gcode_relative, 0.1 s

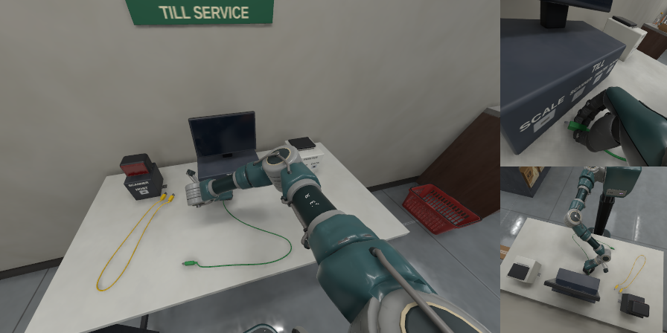R 633 -97 17, 33 1 -95, 22 -97 6, 8, tips 15 34 125, 24 55 126, 7 58 125, -10 40 66, -21 39 59. Base. Camera 131 -34 648, 68 -28 -68, -38 -92 0

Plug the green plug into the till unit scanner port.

G91 G1 X-0.1 Y0.1 Z6.2 A0.0 B0.0 C0.0 S0.0
M100 (thumb) 0.9 6.9 -2.7
M100 (index) -0.9 -2.7 -1.3
M100 (middle) -0.8 -1.9 -2.2
M100 (ring) 0.1 -0.8 -1.6
M100 (little) 0.2 0.1 -1.3
